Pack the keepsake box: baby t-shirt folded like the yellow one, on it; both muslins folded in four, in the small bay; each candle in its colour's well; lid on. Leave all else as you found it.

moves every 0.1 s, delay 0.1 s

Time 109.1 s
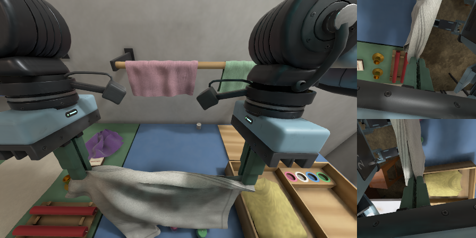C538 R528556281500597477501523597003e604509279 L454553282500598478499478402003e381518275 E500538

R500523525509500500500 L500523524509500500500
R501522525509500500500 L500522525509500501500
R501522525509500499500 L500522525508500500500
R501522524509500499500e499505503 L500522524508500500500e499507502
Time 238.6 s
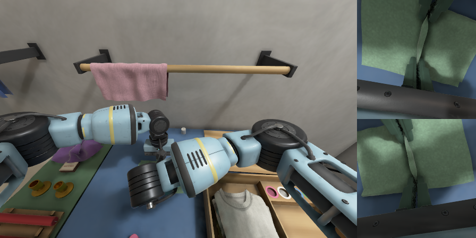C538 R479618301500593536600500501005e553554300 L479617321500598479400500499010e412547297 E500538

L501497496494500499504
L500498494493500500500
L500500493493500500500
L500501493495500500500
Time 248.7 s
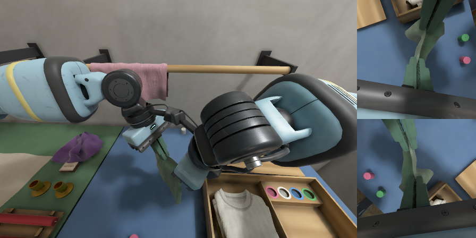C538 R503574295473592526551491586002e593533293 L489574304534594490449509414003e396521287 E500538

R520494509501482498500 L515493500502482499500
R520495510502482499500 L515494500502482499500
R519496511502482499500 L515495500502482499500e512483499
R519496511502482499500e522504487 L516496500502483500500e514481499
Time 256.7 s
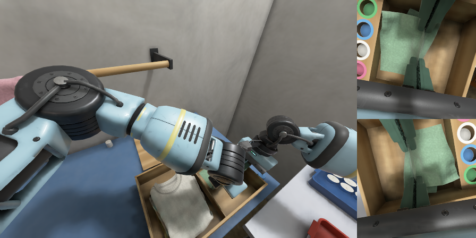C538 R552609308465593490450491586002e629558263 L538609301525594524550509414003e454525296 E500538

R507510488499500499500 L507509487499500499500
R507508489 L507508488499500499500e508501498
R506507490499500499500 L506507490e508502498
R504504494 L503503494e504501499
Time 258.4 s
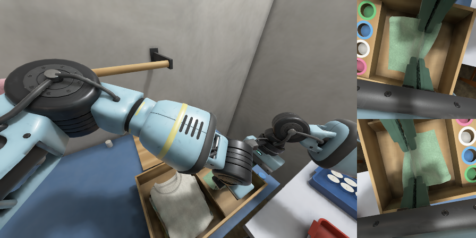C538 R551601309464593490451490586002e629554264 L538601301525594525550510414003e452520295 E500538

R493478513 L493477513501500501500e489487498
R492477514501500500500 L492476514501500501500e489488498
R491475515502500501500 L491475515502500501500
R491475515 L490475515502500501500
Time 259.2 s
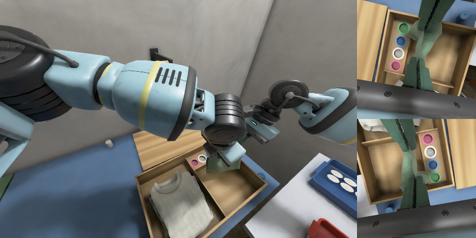C538 R544582321462592494451485586002e621548274 L531582313523593529549515414003e443512293 E500538

R486484525503500501500 L485484525502500502500e489494498
R485485528503500501500 L484485528503500502500
R483487530503500502500 L482487530503500502500
R482490531503500502500 L482490531503500502500
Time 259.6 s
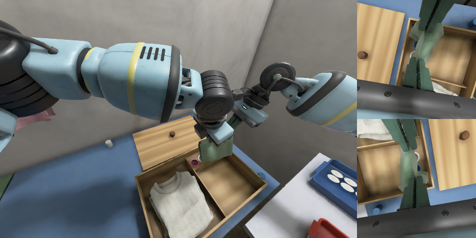C538 R538575332460592497451482585002e613546282 L524575324521592532549519415003e438510293 E500538

R482496532503501501500 L481495532503500501500
R481501534504501501500 L480501533503499502500e491505502
R481507535504500502500 L479507535503499502500e492506502
R483513532504500502500 L482512532503500502500
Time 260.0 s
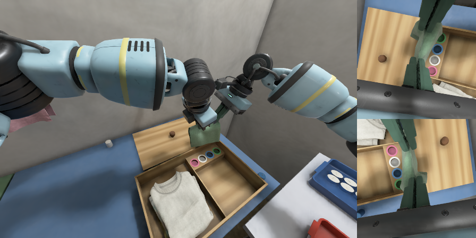C538 R529573347458591502452476584002e599544291 L515573339518591536548524416003e432512294 E500538

R489521521 L488520521503500501500
R496527508 L495527508502500501500
R503530497 L502530496
R508530490 L507530489499500500500e505509503
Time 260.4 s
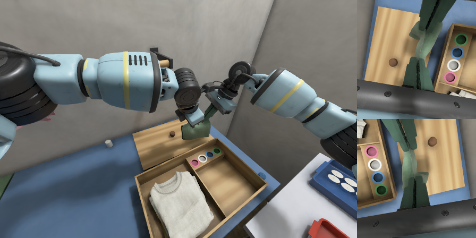C538 R525582354456590504452473583002e596549292 L511582347517590539548527417003e432518296 E500538

R513526481499500499500 L512526480498500499500
R516521473497500498500 L515520473497500498500
R517516470496500498500 L517516469497500498500
R517513471496500498500 L517513470497500498500
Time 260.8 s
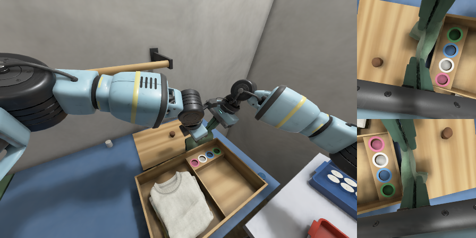C538 R529592347457590503452475584002e602554288 L516592339518591537548524416003e434520297 E500538

R517513471496500498500e522501485 L516513472496500498500e511502501
R517513472496500498500 L515513473496500498500
R516514474497500498500 L515514474497500499500
R515515475497500498500 L514515475497500499500
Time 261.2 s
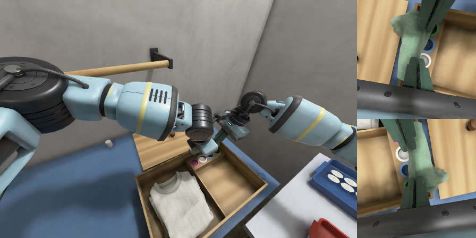C538 R536597335460592498451481585002e612555282 L523597327521592532549519415003e438522297 E500538

R514515475497500498500 L513515476497500498500
R514514476497500498500 L513513477497500498500
R514513477497500498500 L513512477497500499500e511505500
R513511478497500498500 L513511478497500499500e512503499
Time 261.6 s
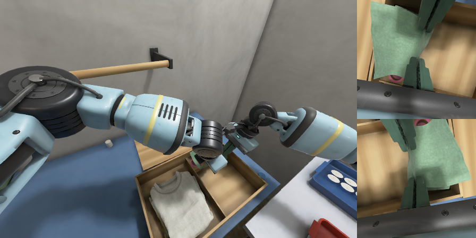C538 R542604324462592494451485586002e619557275 L529604316523593528549514414003e443525297 E500538

R513510478497500498500 L512510478497500499500e512504499
R512510478497500498500 L512510478498500499500e512505499
R512507481498500499500 L512507480498500499500e510504499
R511508481 L511508481498500499500e510505499
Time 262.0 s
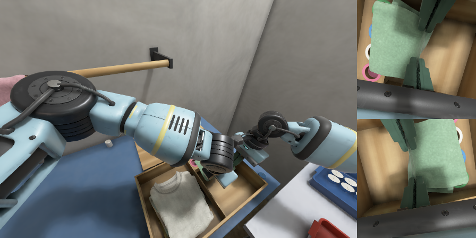C538 R548608314465593490451490586002e626558267 L535608306525594525550510414003e450527297 E500538

R510508482499500499500 L510507482e512503498
R510506483499500499500 L510506483
R510506484 L509505484499500499500
R508505486 L508505486
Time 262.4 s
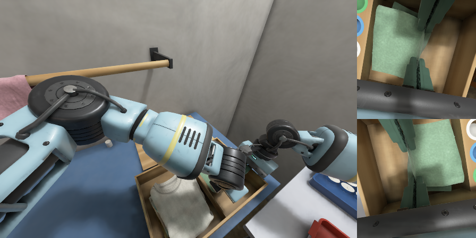C538 R553611306465593489451492587002e630558261 L539611298526594524550508414003e455529296 E500538

R505503492499500499500 L504503491
hold
L500500500
R500500500500500500500
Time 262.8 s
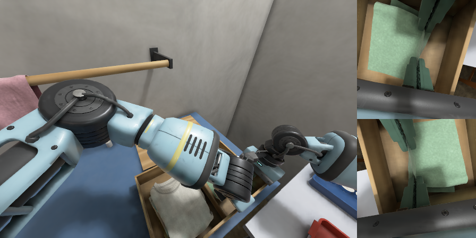C538 R554612303466593488450493587002e631558259 L541612295526594523550507414003e456530296 E500538

R500500500
R500500500500500500510 L500500500500500500505
R500500500500500500505 L500500500
R500500500500500500506 L500500499500500500508
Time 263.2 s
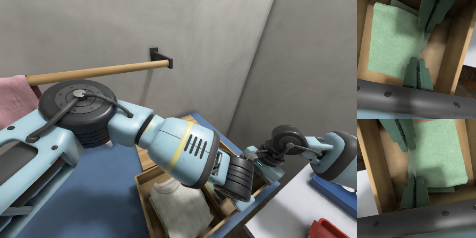C538 R554612303466593488451493587012e631558259 L541612295526594523550507414006e456530296 E500538

R500500499
hold
hold
R501500500500500500508 L500499500500500500508
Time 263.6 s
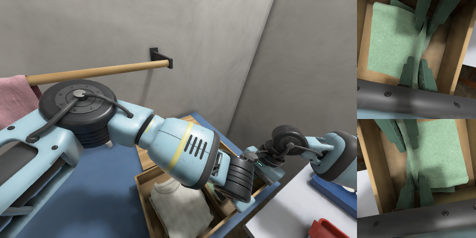C538 R554612303466593488450493587012e631558259 L541612295526594523550507414012e456530296 E500538

R501499500
R500499500500500500506 L501499500500500500505
R500497500 L501498500
R500495499500500500503 L500495499500500500504
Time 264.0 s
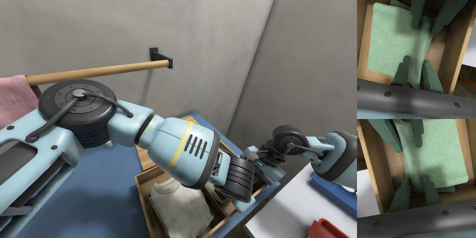C538 R555612303466593488451493587026e631558259 L541612295526594523550507414025e456529296 E500538

R499489499 L499489499
R498483499500500500504 L498483499500500500503
R498477500502501499500 L496478499500501502500
R497473500503502498503 L493473499500502504504e494481497
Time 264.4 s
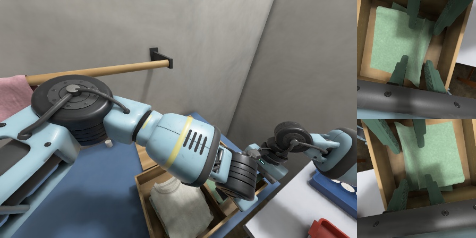C538 R554608303466593488451493587033e631556259 L541608295526594523550507414032e455527296 E500538

R494467500504503497500 L485467498500503505500e488474496
R490462501505504497504 L478462497500503506503
R487461502505505497500e494483512 L471461498500503507500
R486462502505505497500 L468462498500504507500
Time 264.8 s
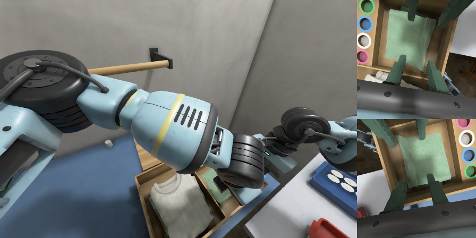C538 R552594303469595496454489588040e631552261 L535594294521595522546510412039e450517294 E500538

R485466502505506496500 L467467498501505506500
R482471502504507496503 L466471499502506505504
R480474502503509497500 L464474500502507505500e467482493
R478474501503509497500 L462475501502507505500e465482491
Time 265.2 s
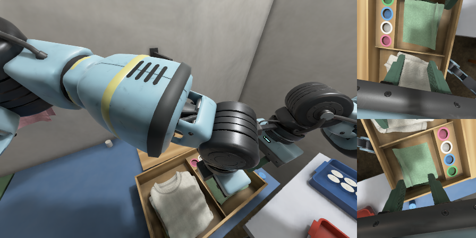C538 R545579304474597505462485591043e626545268 L520579293514596522538516409043e438508292 E500538

R476475500504509497500 L460476502502507505500
R473476499504508497503 L459476503502506504500
R471478499503508497500 L458477504502506504500
R469479499503508497500 L456479504502507505504
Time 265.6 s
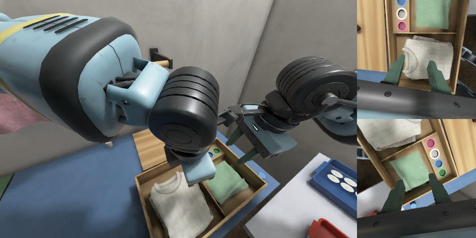C538 R535569304480597514473481595046e617538278 L503569294511596524527521406043e421503288 E500538

R468481499503508497500 L455481505502507505500
R467482498503508497500e464475519 L455483506502506504500e457511489
R466484498503508497500 L454485507502506504500
R466485498503508497504 L454486507501505504500
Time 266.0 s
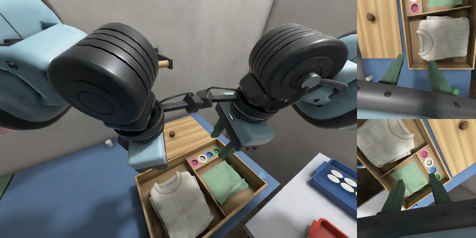C538 R520559303488597521486477596046e598526289 L482559296507596527515525404047e398505281 E500538

R466487497503507498500 L455487507502505504500
R466489497503506498500 L456489506502505504503
R466491498502506498500e461478505 L457491507502505504500e466508477
R467492498502506498500e464471499 L459492507501505503500e469509476
